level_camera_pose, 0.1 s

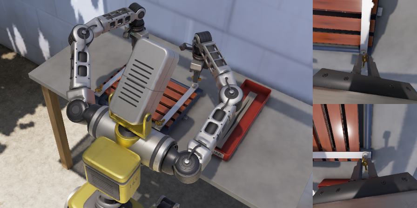R 222 1064 1164, 0 100 -1, 36 1 93, 16. L -48 1063 1348, 0 100 0, -73 0 69, 16. Base. Camera 1992, 3 73 68, 100 -4 0
R556766541500600499536501593016 L488766587500600500427500569016 B500500500

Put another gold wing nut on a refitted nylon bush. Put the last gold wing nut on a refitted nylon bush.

R555766541500600500534500594001 L489766587500600500428500569000
